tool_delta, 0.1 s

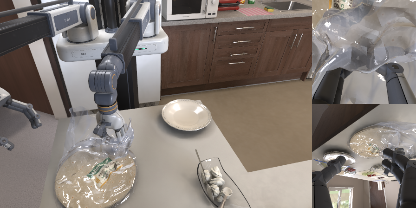R -365 417 424, 55 81 -20, 33 1 94, 71, tips 0 -44 145, 12 43 147, -12 43 147. L -142 558 510, 3 100 -7, -93 5 36, 0, tips 0 0 140, 12 -1 143, -12 1 141. Camera 1496, 0 60 80, 100 0 0

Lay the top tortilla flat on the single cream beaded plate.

R500500500t500500500i500500500m500500500 L491503489500500500500t500486491i500513494m500510495
